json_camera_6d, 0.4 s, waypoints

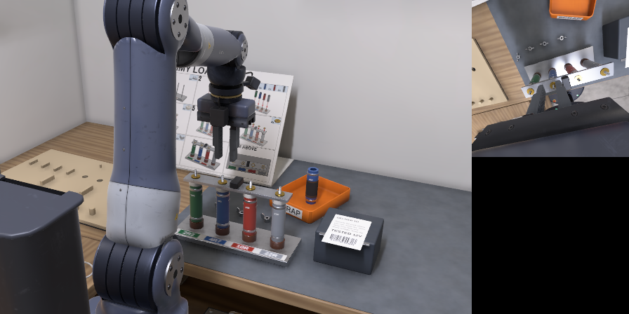R -21 -7 1140, -1 91 41, 92 17 -36, 23. Camera 652, 1 -91 -41
{"arm": {"position": [-0.021, -0.007, 1.140], "rotation": [0.398, -0.369, 0.840, 0.917, 0.172, -0.359], "gripper": 0.023}}

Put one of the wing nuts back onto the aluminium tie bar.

{"arm": {"position": [-0.075, 0.019, 1.240], "rotation": [0.398, -0.368, 0.840, 0.917, 0.175, -0.358], "gripper": 0.023}}
